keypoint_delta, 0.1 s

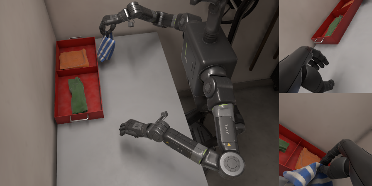R -199 1003 1219, -41 91 -5, -91 -41 -10, 0, tips 14 37 125, 21 50 126, 9 52 126, -12 47 122, -28 49 109. L -38 1140 653, -23 97 12, 84 26 -48, 40, tips 15 -19 124, 21 -74 125, 4 -74 126, -12 -75 122, -28 -77 109. Base. Camera 1234, 0 79 62, 100 0 0

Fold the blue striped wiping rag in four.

R498524505503501500503501500t507545474i497475488m496487493r500500500l500500500 L500500500504501498496499502t500500500m500500500r500500500l500500500 B500500500
